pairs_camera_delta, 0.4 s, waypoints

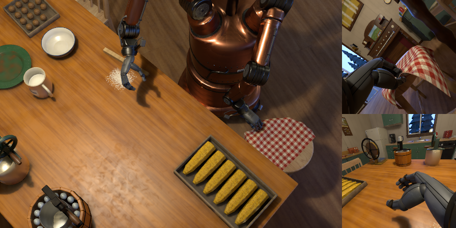R -131 -122 1616, 58 76 30, -72 65 -25, 44, tips 12 11 104, 18 68 106, 4 68 106, -11 69 102. L 433 76 2074, 37 63 68, -66 -34 67, 0, tips 13 -35 103, 17 -47 105, 4 -48 104, -10 -46 101. Camera 2418, -1 -39 -92

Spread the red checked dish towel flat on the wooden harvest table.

R: position x=+0 y=+0 z=+0 thumb thumb_x=+0 thumb_y=+0 thumb_z=+0 index index_x=+0 index_y=+0 index_z=+0 middle middle_x=+0 middle_y=+0 middle_z=+0 ring ring_x=+0 ring_y=+0 ring_z=+0 | L: position x=+0 y=-1 z=-4 rotation rx=+0.0 ry=+0.0 rz=-0.1 thumb thumb_x=+1 thumb_y=-10 thumb_z=-4 index index_x=+0 index_y=+8 index_z=-3 middle middle_x=+0 middle_y=+1 middle_z=+0 ring ring_x=+0 ring_y=+0 ring_z=+0
